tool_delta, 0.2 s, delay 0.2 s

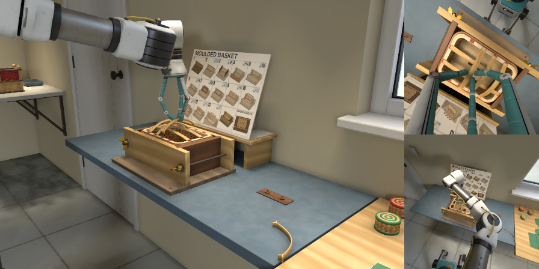R -86 299 1211, 5 100 -7, -67 9 74, 14, tips 0 -16 200, 10 8 199, -9 8 199. Base. Camera 483, 0 28 96, 100 0 0

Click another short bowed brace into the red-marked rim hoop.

R500499503500499502486t500506498i498496499m503495499 B500500500
